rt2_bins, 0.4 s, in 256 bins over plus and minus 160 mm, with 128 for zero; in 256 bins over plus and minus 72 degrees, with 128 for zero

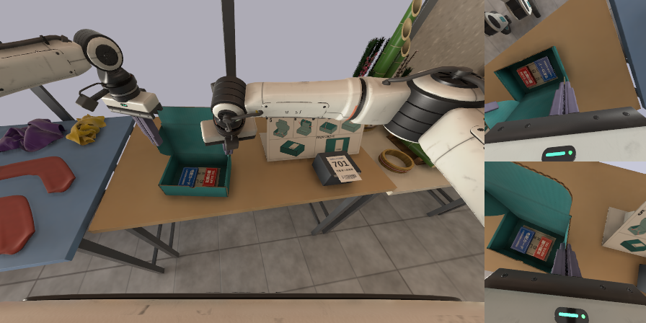R 521 45 155, 40 9 -91, 22 -98 0, 2. L 539 280 180, 8 -1 -100, 26 97 1, 2. Base. Head 0 50. Camera 147 0 542, 64 0 -77, 0 -100 0

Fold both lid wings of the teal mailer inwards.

0 117 142 119 133 111 97 254 113 118 120 122 112 159 255 128 128 128 128 128
